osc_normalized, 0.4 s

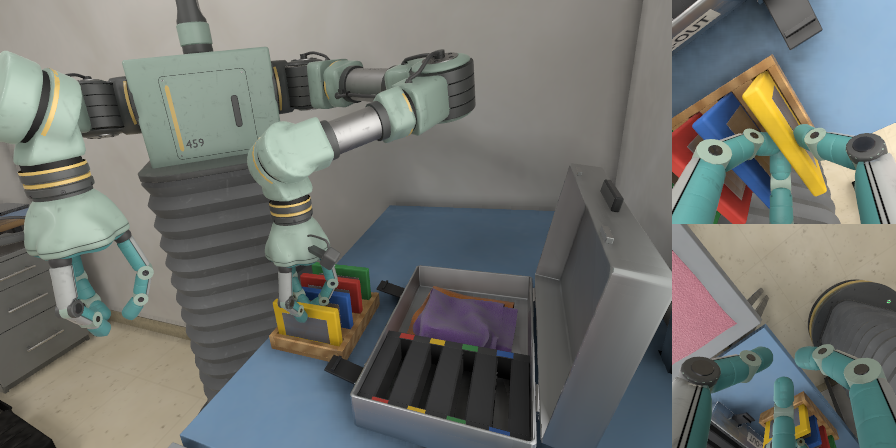R 493 -154 977, -1 0 -100, -96 28 1, 22, tips 0 -19 146, 16 10 147, -17 9 147. L 428 85 876, 1 0 -100, 75 -67 0, 8, tips 0 17 146, 6 -7 143, -7 -7 142. Base. Camera 943 16 1204, -91 23 -35, 29 95 -11

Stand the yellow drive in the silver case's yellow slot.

[0.000, 0.000, 0.000, 0.000, 0.000, 0.000, 0.69, 0.000, 0.000, 0.000, 0.000, 0.000, 0.000, 0.000, 0.000, 0.000, 0.001, -0.003, 0.043, -0.001, 0.001, 0.007, 1.00, 0.000, -0.007, -0.002, 0.025, 0.022, 0.016, -0.033, 0.005, 0.028, 0.000, 0.000, 0.000]
